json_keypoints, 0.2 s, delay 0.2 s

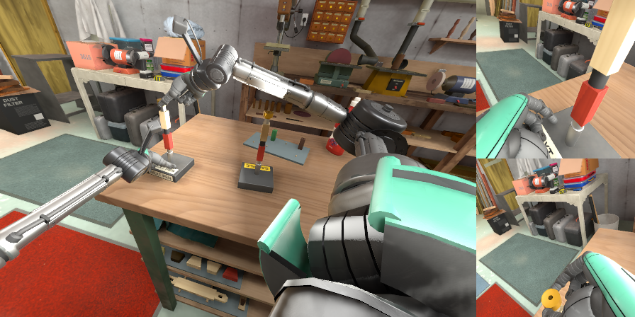R 574 -347 1159, 54 54 -65, 69 -72 -2, 11, tips 14 28 124, 15 66 125, 7 43 72, -10 40 64, -21 39 58. L 576 -321 957, 3 -72 -69, -100 -4 0, 39, tips 18 -9 125, 16 -84 125, 6 -43 73, -10 -41 64, -21 -39 58. Base. Head -52 30. Camera 107 -71 1322, 47 -68 -56, -78 -62 9
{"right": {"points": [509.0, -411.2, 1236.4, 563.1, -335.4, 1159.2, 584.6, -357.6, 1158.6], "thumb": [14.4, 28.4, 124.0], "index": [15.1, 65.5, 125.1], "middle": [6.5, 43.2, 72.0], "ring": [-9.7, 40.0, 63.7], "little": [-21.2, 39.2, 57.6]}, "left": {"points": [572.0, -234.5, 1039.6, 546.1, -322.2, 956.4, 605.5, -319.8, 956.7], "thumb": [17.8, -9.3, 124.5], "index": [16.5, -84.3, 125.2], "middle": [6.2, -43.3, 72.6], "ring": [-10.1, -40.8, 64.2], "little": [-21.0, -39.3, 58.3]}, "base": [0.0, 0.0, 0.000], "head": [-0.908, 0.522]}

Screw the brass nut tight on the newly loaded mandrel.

{"right": {"points": [496.6, -395.7, 1236.1, 568.6, -337.7, 1159.0, 579.1, -354.8, 1158.6], "thumb": [18.2, 50.1, 116.7], "index": [18.1, 43.3, 117.3], "middle": [6.6, 43.3, 67.4], "ring": [-9.6, 39.9, 59.5], "little": [-20.2, 39.7, 54.7]}, "left": {"points": [573.1, -234.4, 1035.6, 546.3, -321.8, 952.1, 607.0, -319.2, 952.0], "thumb": [15.4, -9.0, 124.5], "index": [15.3, -84.8, 125.2], "middle": [6.2, -43.3, 72.0], "ring": [-10.5, -40.7, 63.5], "little": [-21.0, -39.3, 58.0]}, "base": [0.1, -0.1, 0.000], "head": [-0.907, 0.522]}
